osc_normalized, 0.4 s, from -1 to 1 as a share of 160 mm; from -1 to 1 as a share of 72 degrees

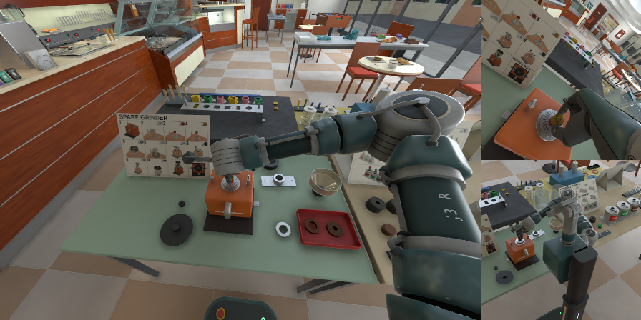R 480 77 186, -1 1 -100, 100 1 -1, 9, tips 17 31 124, 16 65 125, 7 45 62, -10 43 56, -22 41 51. Base. Head 6 46. Camera 134 6 634, 69 7 -72, 10 -99 0

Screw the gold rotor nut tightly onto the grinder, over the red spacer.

[0.002, 0.002, -0.001, -0.004, -0.002, -0.651, 1.00, -0.007, 0.007, -0.003, 0.000, 0.000, 0.000, 0.000, 0.000, 0.000, 0.000, 0.000, 0.000, 0.000, 0.000, 0.000, 0.000, 0.000, 0.000, 0.000, 0.000]
